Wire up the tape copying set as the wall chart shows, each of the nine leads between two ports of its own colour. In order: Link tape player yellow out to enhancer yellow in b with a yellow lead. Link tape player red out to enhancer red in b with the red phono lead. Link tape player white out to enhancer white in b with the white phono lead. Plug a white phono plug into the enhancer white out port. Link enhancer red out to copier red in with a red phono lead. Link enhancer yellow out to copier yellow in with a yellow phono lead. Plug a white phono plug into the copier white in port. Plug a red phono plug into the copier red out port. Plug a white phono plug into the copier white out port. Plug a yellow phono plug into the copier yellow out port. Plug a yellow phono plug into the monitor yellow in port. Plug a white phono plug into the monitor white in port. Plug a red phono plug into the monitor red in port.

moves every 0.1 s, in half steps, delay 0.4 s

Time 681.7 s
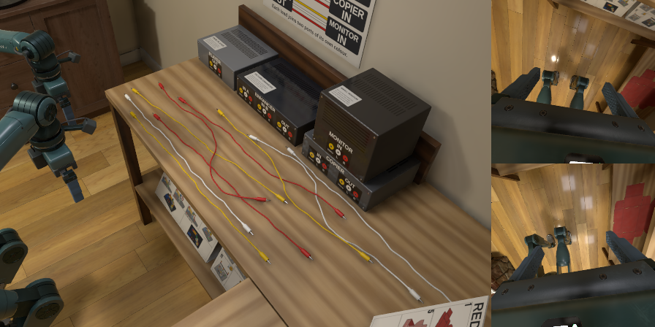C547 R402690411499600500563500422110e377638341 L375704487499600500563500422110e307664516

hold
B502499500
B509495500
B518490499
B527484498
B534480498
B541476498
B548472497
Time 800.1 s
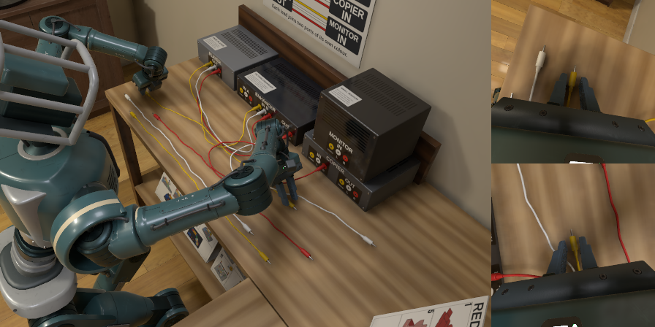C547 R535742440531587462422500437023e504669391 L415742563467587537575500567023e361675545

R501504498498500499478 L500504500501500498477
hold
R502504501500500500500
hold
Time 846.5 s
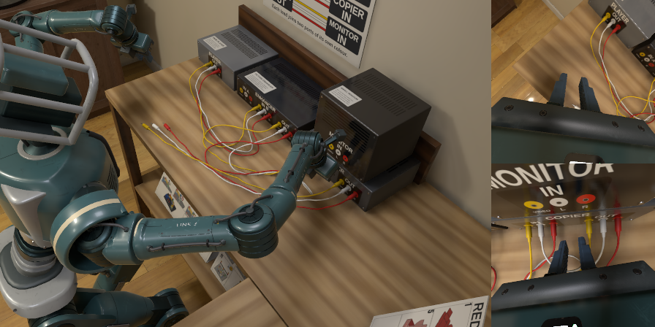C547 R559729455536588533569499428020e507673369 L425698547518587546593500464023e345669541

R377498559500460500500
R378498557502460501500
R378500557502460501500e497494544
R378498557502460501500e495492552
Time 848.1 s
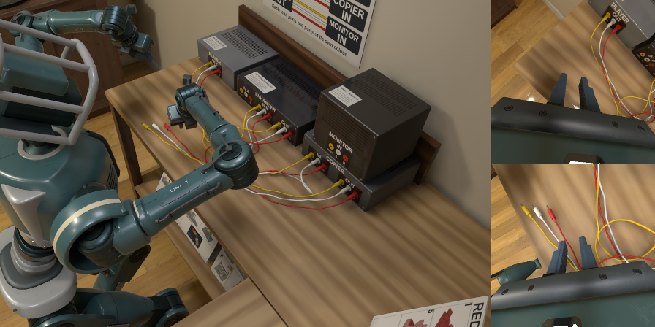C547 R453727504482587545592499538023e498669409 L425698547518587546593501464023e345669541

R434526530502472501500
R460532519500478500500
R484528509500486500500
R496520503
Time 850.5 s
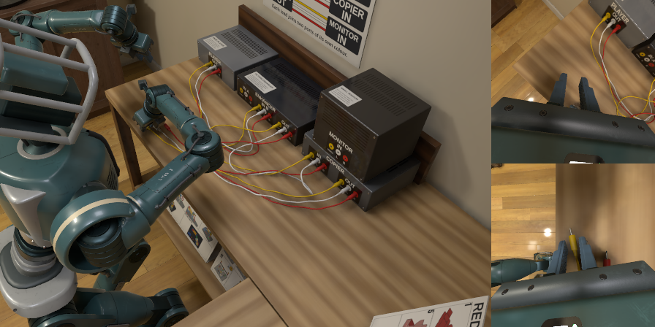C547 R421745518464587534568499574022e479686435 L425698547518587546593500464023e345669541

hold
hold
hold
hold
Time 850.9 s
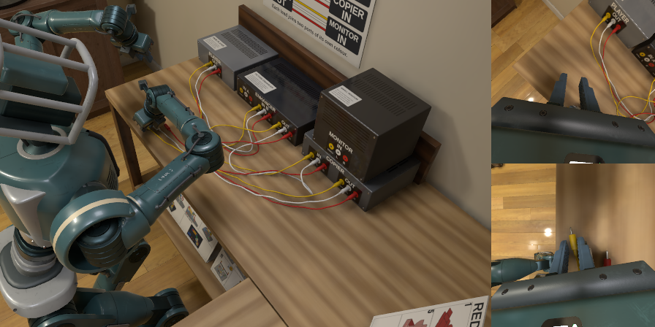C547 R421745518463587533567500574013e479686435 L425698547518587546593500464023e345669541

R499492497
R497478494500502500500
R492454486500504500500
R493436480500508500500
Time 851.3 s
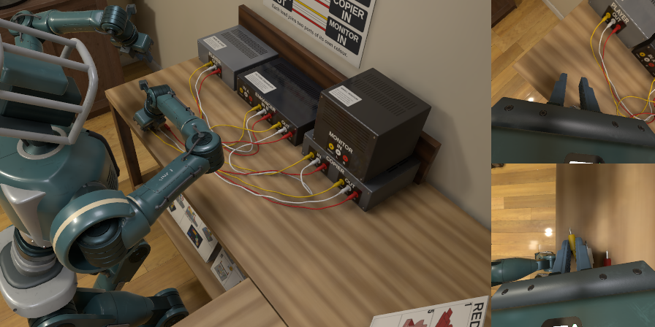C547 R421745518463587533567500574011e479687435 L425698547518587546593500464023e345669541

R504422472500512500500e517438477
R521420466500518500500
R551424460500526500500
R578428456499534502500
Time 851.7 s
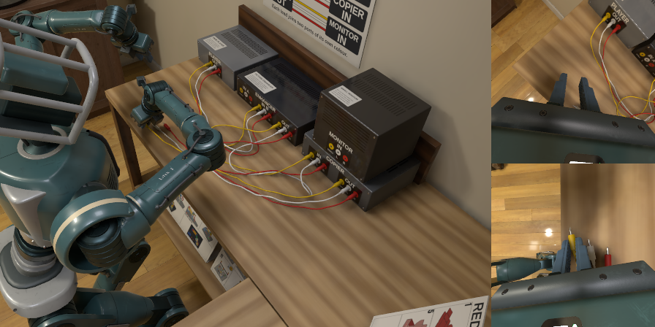C547 R420738516464587534569500572011e480684434 L425698547518587546593500464023e345669541

R596432452499540502500
R604436452500542500500e540448417
R606438451498542499500e532450415
R608438452497544501500e527458417
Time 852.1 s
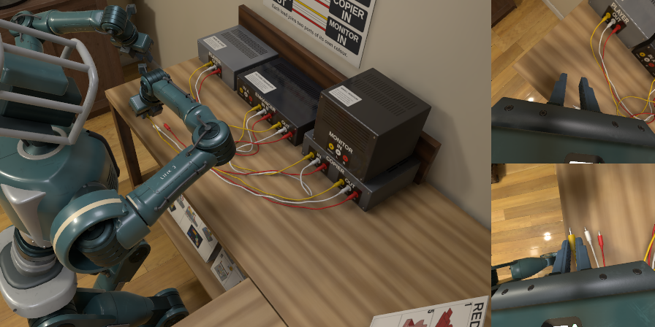C547 R427722508471587540580499560011e485671426 L425698547518587546593500464023e345669541

R608440452499544502500e522464418
R609444450500542500500
R612450449498544499500
R614456448498544499500
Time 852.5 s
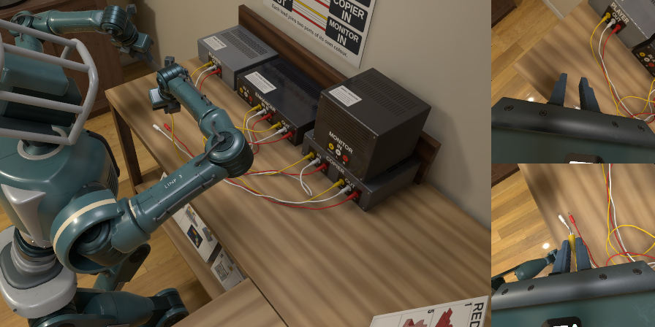C547 R449708498484587547594500533011e494660409 L425698547518587546593500464023e345669541

R617466448500544500500e506486430
R619474444500544500500e504490434
R621482445500544500500e505496441
R624490444498544499500e505504448
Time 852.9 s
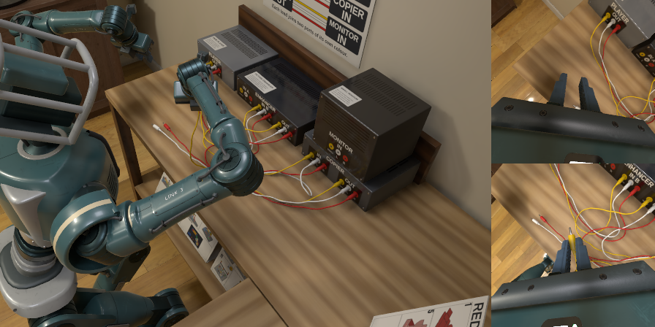C547 R473697488499587549600500501011e499654391 L425698547518587546593500464023e345669541

R624500444498544499500e504508454
R624506444500542500500e503510461
R623506446500542500500
R621508445500542500500
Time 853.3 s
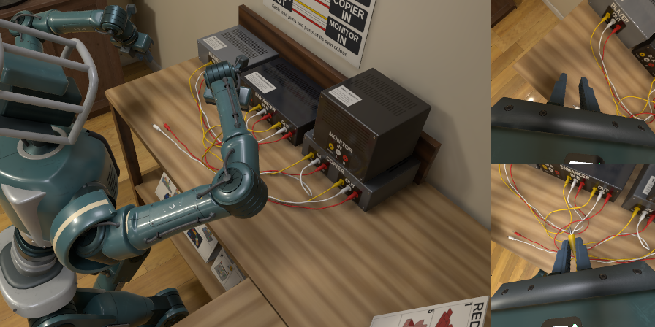C547 R495692478513587548596500473011e500652377 L425698547518587546593500464023e345669541

R619512449498542499500
R612516456498540499500e504508500
R595520476498534499500e504504518
R577520496501526498500e504506530
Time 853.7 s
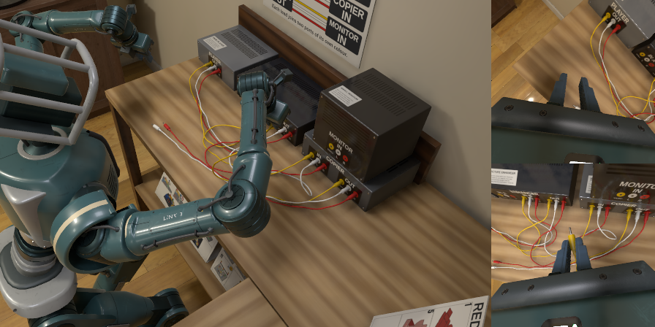C547 R525693465528587540581501442011e501655369 L425698547518587546593500464023e345669541

R550518509501518498500
R526512512
R510504507
R503500504500502500500
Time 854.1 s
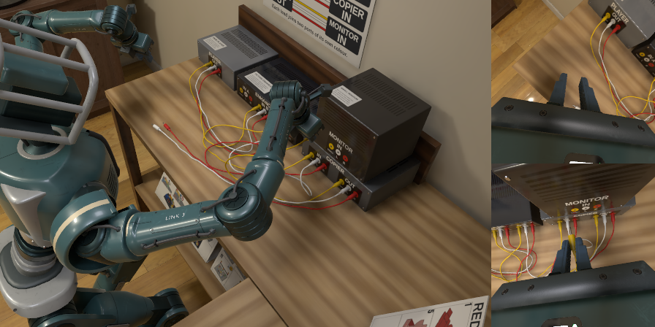C547 R547696458538587530563500422011e502657369 L425698547518587547593500464023e345669541

hold
R498500499500500500500
hold
R500500500
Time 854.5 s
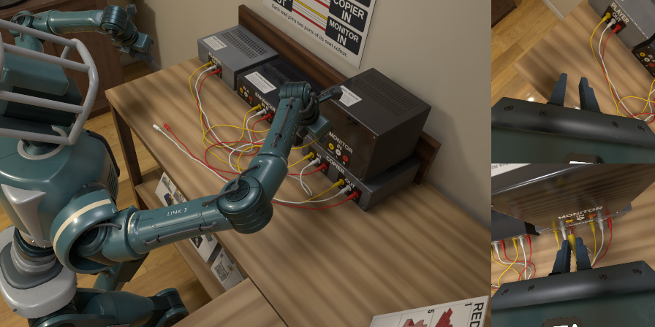C547 R552698459540587528558500419011e503658373 L425698547518587546593500464023e345669541

hold
hold
R501506503
R502518505
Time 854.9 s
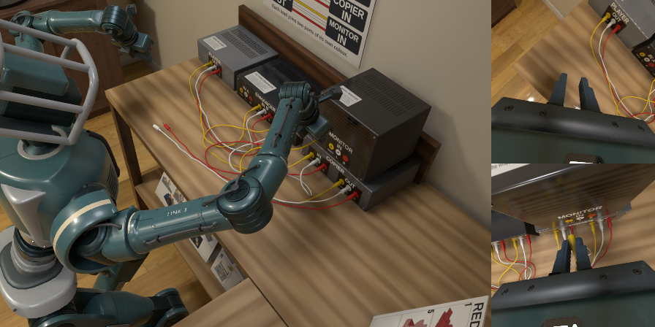C547 R552698459540587528558500418011e503658373 L425698547518587546593500464023e345669541

R504534509
R508550514
R510556515501500498500
R511554513
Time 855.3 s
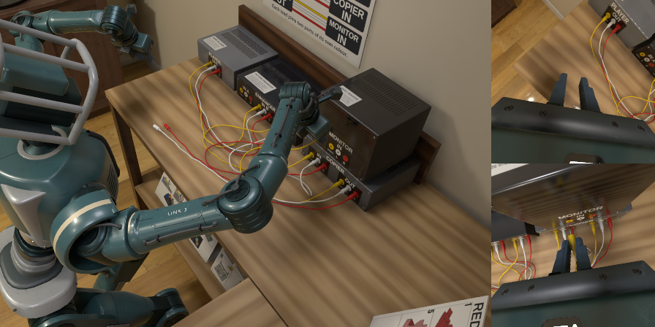C547 R552699460540587528558500418011e503658374 L425698547518587546593500464023e345669541

R509538509
R506522506
R503510504
hold
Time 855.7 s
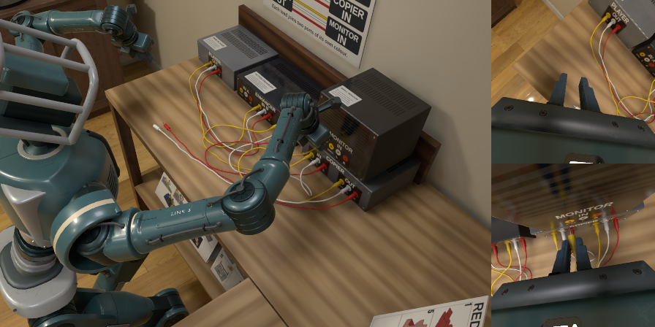C547 R554708462541587528558500418011e504662376 L425698547518587546593500464023e345669541

R500500500
hold
hold
R504502502
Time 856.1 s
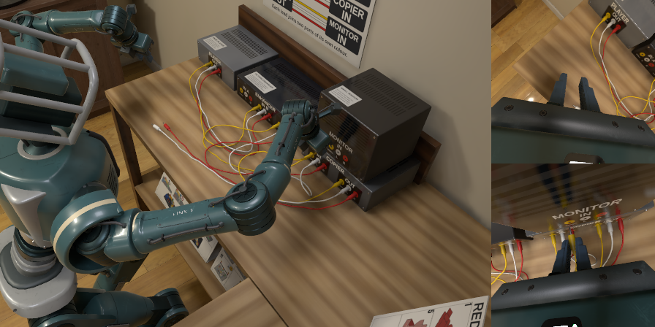C547 R555714464541587529558500418011e505665377 L425698547518587546593500464023e345669541

R509506505e499498506
R512508507
R513506505501500498500
R511504508
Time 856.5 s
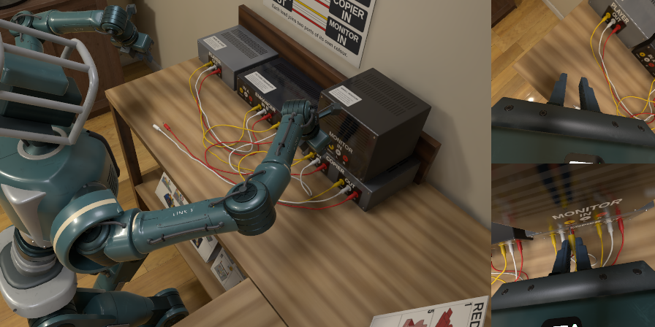C547 R555714463541587529558500418011e505665377 L425698547518587546593500464023e345669541

R515500510
R518498512
R524498515
R522498514
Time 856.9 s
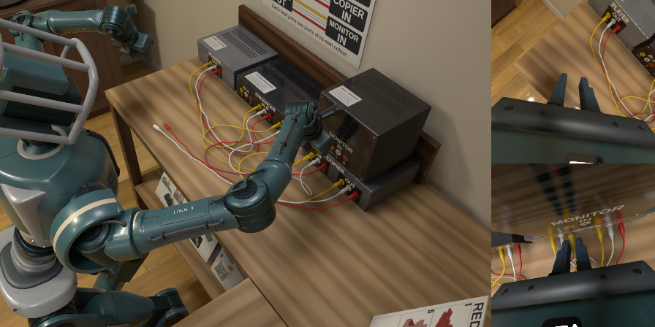C547 R557715464541587529558500418011e505666379 L425698547518587546593500464023e345669541

hold
hold
R512500507
R505500503501500498500
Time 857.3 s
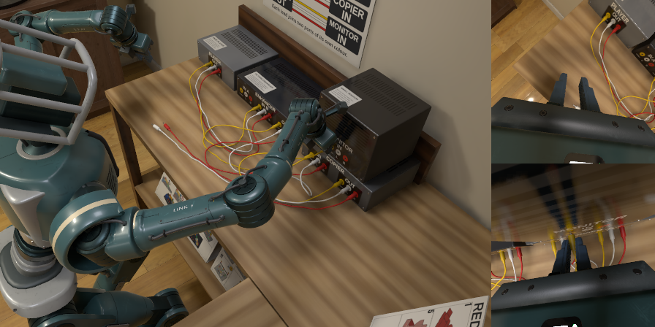C547 R559715466540587528558500418011e505667382 L425698547518587547593500464023e345669541

R499500497
R499500497500500500500
R498500499
hold
hold
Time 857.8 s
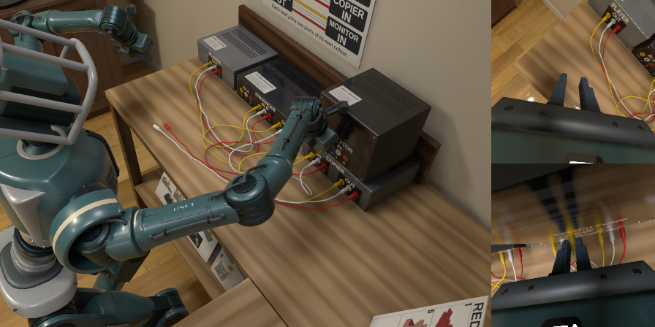C547 R560715467540588528558499419011e505667383 L425698547518587546593500464023e345669541

hold
R498500499500500500510
R498500499500500500509
hold
hold
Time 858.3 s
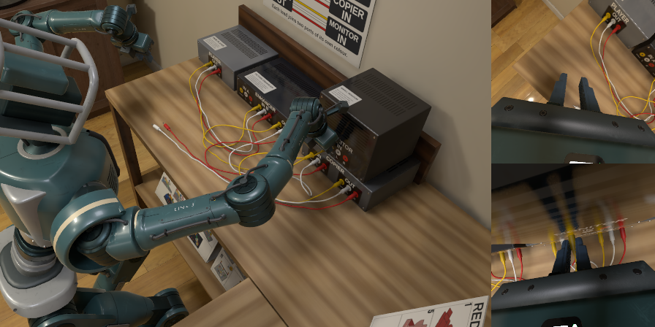C547 R560715467540587528558500419011e505667383 L425698547518587546593500464023e345669541

R501498498
R496490498500498500500
R488480498500494500500
R465468502500486500500
R441464509500476500500e494476474
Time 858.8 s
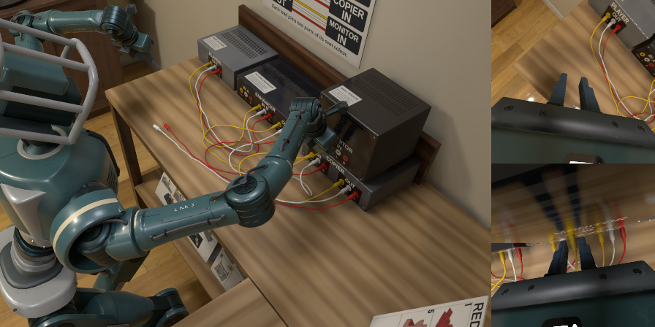C547 R560715467540587528558500419020e505667383 L425698547518587546593500464023e345669541

R411480525500466500500e495480479
R391500541500458500500e498492487
R378514552500452500500
R375518555500452500503
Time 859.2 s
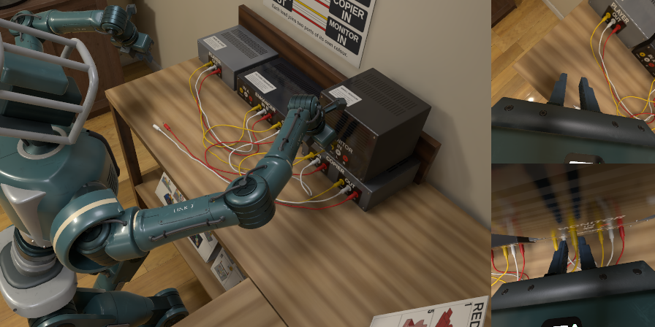C547 R556711466539587530562499421020e505665380 L425698547518587546593500464023e345669541

R372520556500452500500e500504521
R372520556502452501500e498502529
R373520554502452501500e498504538
R373522554500452500500e496508546
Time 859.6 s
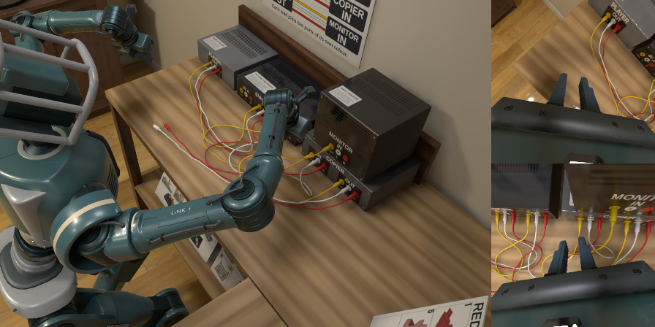C547 R535710474529587540582499442020e504663377 L425698547518587546593500464023e345669541

R373520554500452500500e494510553
R373520554499452502500e490512561
R376520553501454503500e487514566
R376520553502454501500e481516572
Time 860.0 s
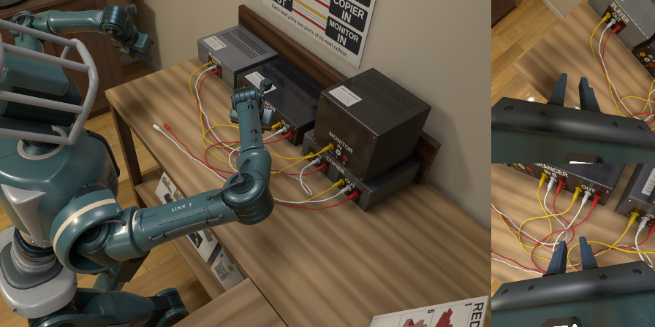C547 R508714485513587547597499474023e504664383 L425698547518587546593500464023e345669541

R376520553500454500500e477520576
R375520555500454500500e470522581
R376520553502454501500e462524582
R377520551502454501500
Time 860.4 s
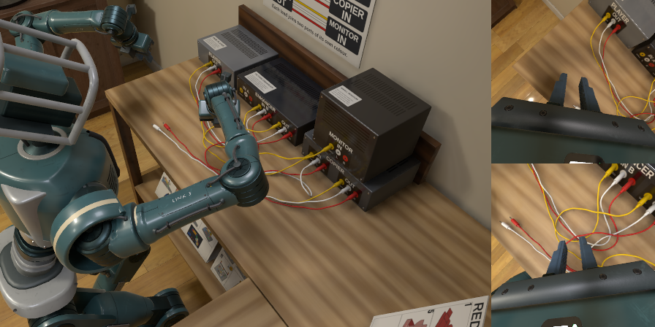C547 R481718496496587549600500509023e502666396 L425698547518587546593500464023e345669541

R386524547502456501500
R397530542500458500500
R429538530500466500500
R456540517502476501500
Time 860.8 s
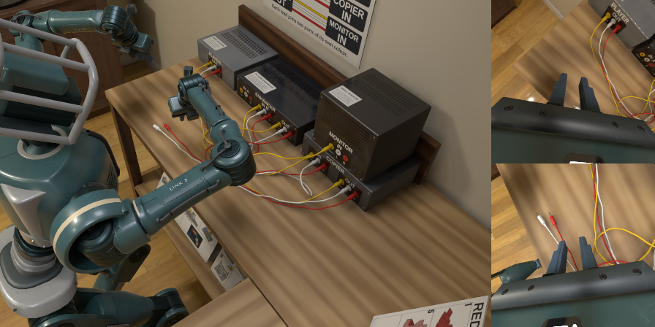C547 R454723507480587545591500542023e495670413 L425698547518587546593501464023e345669541

R483534507502486501500
R496522503500492500500e494506506
Re500500500
hold
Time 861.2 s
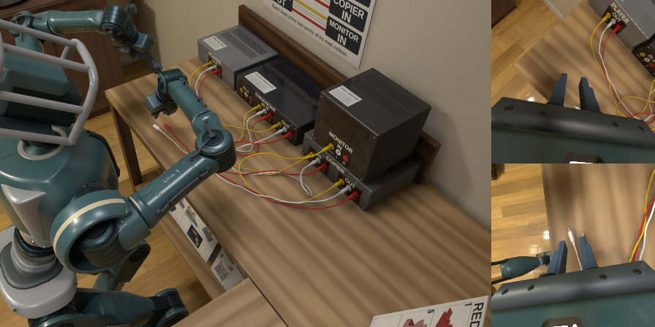C547 R434728515468587538576500565023e485678428 L425698547518587546593500464023e345669541

hold
R500502500
R500502500500500500497
R497514501
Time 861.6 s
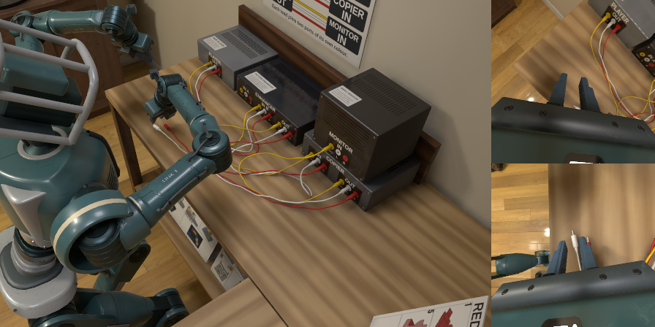C547 R431734517464587534569500572023e484682430 L425698547518587546593500464023e345668541

R496530503
R496544503
R497548501
R497540501
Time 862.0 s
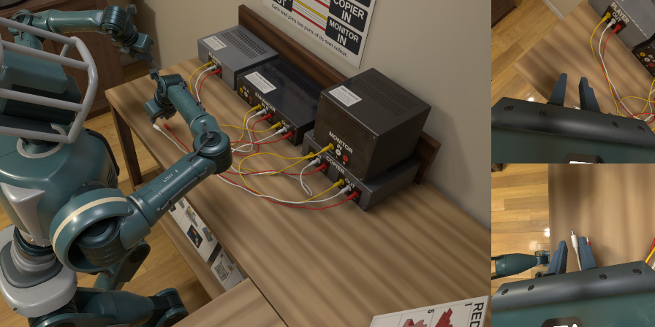C547 R431734517464587534569500572020e484682430 L425698547518587546593500464023e345668541

R500526500
hold
R501504498501500498500
hold
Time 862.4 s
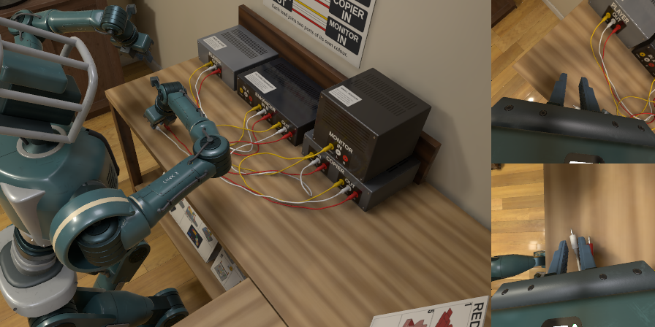C547 R430742517464587534569500572020e483687431 L425698547518587546593500464023e345668541

R502504501500500500480
hold
hold
hold
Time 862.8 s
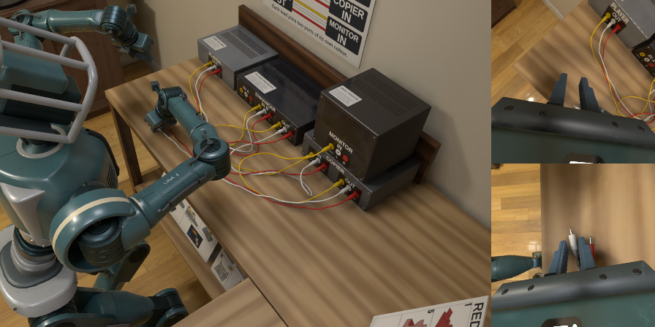C547 R430745517464586535569500572020e483688431 L425698547518587547593500464023e345668541

R502504501
hold
hold
R499494497
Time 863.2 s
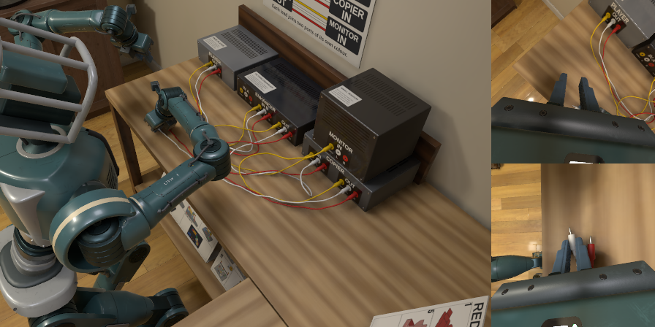C547 R430745517464586535569500572011e483689431 L425698547518587547593500464023e345668541

R497480494500502500500
R493456487502504501500e509466491
R493438480500506500500e512452486
R504428472500512500500e521448475
R520426468499518502500e526446464
R550432459499526502500
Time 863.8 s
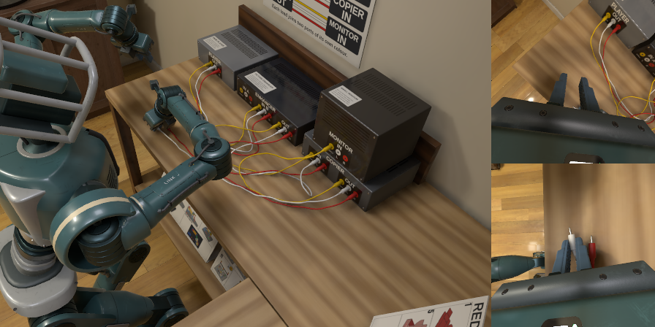C547 R429743516464586535570500572011e484687430 L425698547518587546593500464023e345668541

R578440453500534500500
R596446452500538500500
R605450450500540500500e539458416
R609454450500542500500e532460415
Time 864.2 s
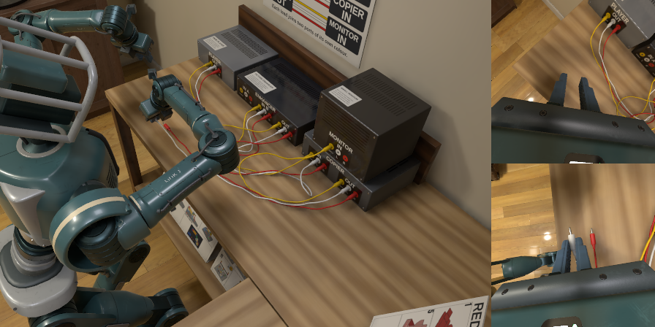C547 R432727510468586539577500564011e488676425 L425698547518587546593500464023e345668541

R610454448500544500500e526468419
R610458448497544501500e521472420
R610460448497542501500e515476422
R613466447500542500500e511482424
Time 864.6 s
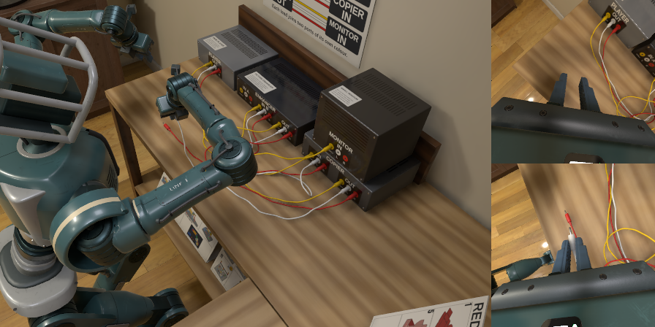C547 R452716500480586547592499539011e497667409 L425698547518587546593500464023e345668541

R615472447500544500500e510490428
R618478446500544500500e507494433
R616482445498544499500e503494440
R616490445498544499500e502498446
